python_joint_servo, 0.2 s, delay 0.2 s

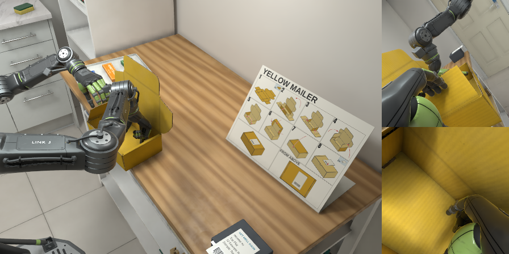R joints 75 22 -86 80 67 -81 47, 512 -80 899, -43 -14 -89, 88 15 -45, 68, tips 15 -12 123, 16 97 126, 6 44 75, -10 40 66, -22 39 60. L joints 29 30 -18 95 97 -74 -57, 471 105 972, 8 -53 -85, -14 83 -53, 73, tips 15 -3 125, 21 -91 125, 4 -90 125, -12 -92 121, -27 -91 108. Torso joints 461. Base. Camera 170 -977 1761, 42 64 -65, 83 -55 0
right.servo_j([1.317, 0.389, -1.496, 1.390, 1.175, -1.422, 0.820])
right.gripper.move(0.068)
right.move_thumb(0.015, -0.012, 0.123)
right.move_index(0.016, 0.097, 0.126)
right.move_middle(0.006, 0.044, 0.075)
right.move_ring(-0.010, 0.040, 0.066)
right.move_little(-0.022, 0.039, 0.060)
left.servo_j([0.498, 0.532, -0.311, 1.657, 1.689, -1.292, -1.000])
left.gripper.move(0.073)
left.move_thumb(0.015, -0.003, 0.125)
left.move_index(0.021, -0.091, 0.125)
left.move_middle(0.004, -0.090, 0.125)
left.move_ring(-0.012, -0.092, 0.121)
left.move_little(-0.027, -0.091, 0.108)
torso.move(0.461)
base.move(0.000, 0.000, 0.000)

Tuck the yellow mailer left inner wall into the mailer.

right.servo_j([1.300, 0.376, -1.508, 1.353, 1.204, -1.441, 0.794])
right.gripper.move(0.065)
right.move_thumb(0.015, -0.013, 0.123)
right.move_index(0.017, 0.092, 0.127)
right.move_little(-0.021, 0.039, 0.059)
left.servo_j([0.566, 0.475, -0.416, 1.611, 1.567, -1.273, -0.952])
left.gripper.move(0.072)
left.move_thumb(0.015, -0.005, 0.124)
left.move_index(0.022, -0.090, 0.125)
left.move_middle(0.004, -0.088, 0.125)
left.move_ring(-0.012, -0.090, 0.121)
left.move_little(-0.028, -0.091, 0.108)
